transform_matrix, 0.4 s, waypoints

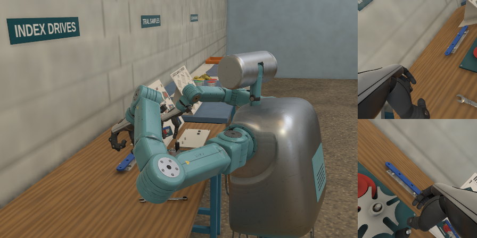R 535 -116 102, -1 1 -100, 95 30 0, 31, tips 15 23 125, 24 68 126, 6 70 125. L 414 341 203, -1 0 -100, -100 -3 1, 27, tips 16 -17 106, 16 -76 108, 6 -43 74. Base. Camera -273 1158 632, 49 -82 -29, -86 -50 -2
right matrix: -0.300 0.954 -0.006 0.535 0.954 0.300 0.012 -0.116 0.013 -0.002 -1.000 0.102; gripper: 0.031; thumb: 0.015 0.023 0.125; index: 0.024 0.068 0.126; middle: 0.006 0.070 0.125
left matrix: 0.029 -1.000 -0.006 0.414 -1.000 -0.029 -0.002 0.341 0.002 0.006 -1.000 0.203; gripper: 0.027; thumb: 0.016 -0.017 0.106; index: 0.016 -0.076 0.108; middle: 0.006 -0.043 0.074
base: 0.000 0.000 0.000

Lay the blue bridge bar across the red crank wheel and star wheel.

right matrix: -0.299 0.954 0.000 0.654 0.954 0.299 0.003 -0.010 0.003 0.000 -1.000 0.074; gripper: 0.060; thumb: 0.015 0.009 0.125; index: 0.024 0.084 0.126; middle: 0.006 0.085 0.125
left matrix: 0.029 -1.000 -0.006 0.414 -1.000 -0.029 -0.003 0.341 0.003 0.006 -1.000 0.203; gripper: 0.028; thumb: 0.016 -0.017 0.107; index: 0.016 -0.077 0.108
